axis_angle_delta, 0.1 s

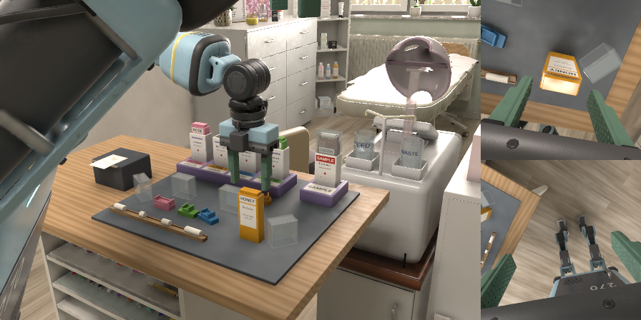R 431 32 506, 0 0 -100, 0 -100 0, 110. L 438 372 145, 0 0 -100, 73 -69 0, 64. Base. Camera 288 -479 534, 14 92 -37, 99 -17 -4

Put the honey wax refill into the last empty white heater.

right position: 0.0 0.0 0.0
left position: 0.0 0.0 -2.9; rotation: -0.09 0.91 0.40 0.2
base: 0.0 0.0 0.0
